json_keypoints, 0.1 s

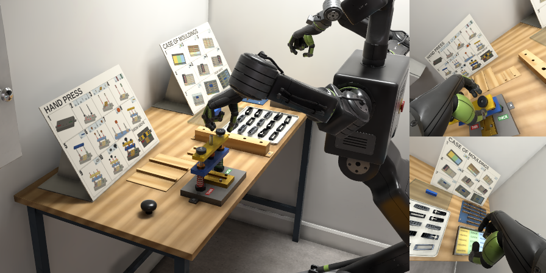R 344 -423 233, 0 0 -100, 94 -34 0, 15, tips 17 26 106, 17 68 108, 7 44 74, -10 40 66, -21 39 60. L 400 177 169, 0 1 -100, -99 -15 0, 35, tips 15 -22 125, 23 -72 126, 6 -72 125, -10 -40 66, -22 -39 59. Base. Camera -175 1501 828, 39 -81 -43, -90 -44 2
{"right": {"points": [343.5, -423.1, 353.4, 327.5, -416.6, 233.4, 360.4, -428.6, 233.5], "thumb": [17.3, 25.7, 106.1], "index": [17.2, 67.9, 108.0], "middle": [6.6, 43.6, 74.3], "ring": [-9.7, 40.2, 65.9], "little": [-21.5, 39.4, 59.6]}, "left": {"points": [399.5, 175.9, 288.6, 372.8, 172.5, 168.4, 427.2, 180.5, 168.7], "thumb": [15.4, -22.1, 124.6], "index": [23.4, -72.3, 125.7], "middle": [6.2, -71.9, 125.4], "ring": [-9.6, -40.0, 65.6], "little": [-21.6, -39.1, 59.0]}, "base": [0.0, 0.0, 0.000]}

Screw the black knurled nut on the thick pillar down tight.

{"right": {"points": [343.8, -423.8, 353.0, 328.0, -417.3, 233.0, 360.6, -429.1, 233.1], "thumb": [16.9, 25.8, 106.6], "index": [17.3, 67.7, 108.0], "middle": [6.7, 43.6, 74.0], "ring": [-9.7, 40.2, 66.0], "little": [-21.3, 39.2, 59.7]}, "left": {"points": [400.3, 174.5, 288.0, 379.0, 159.4, 167.7, 423.8, 191.8, 168.4], "thumb": [15.3, -22.2, 124.6], "index": [23.4, -72.1, 125.7], "middle": [6.2, -72.0, 125.3], "ring": [-9.6, -40.0, 65.5], "little": [-21.4, -39.1, 59.0]}, "base": [-0.1, 0.0, 0.000]}
